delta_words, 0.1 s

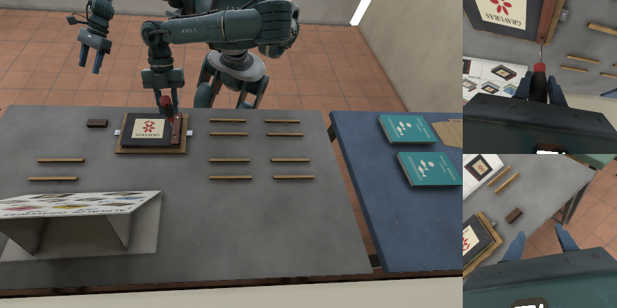R -498 586 717, -35 71 -61, -86 1 51, 60. L -157 533 473, 7 88 -48, 100 -6 4, 33. Base. Camera 1583, 6 85 52, 100 -7 0

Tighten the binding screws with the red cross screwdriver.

R right 0 L right 1 down 2 cw 10 tipright 1 close 32 B500500500
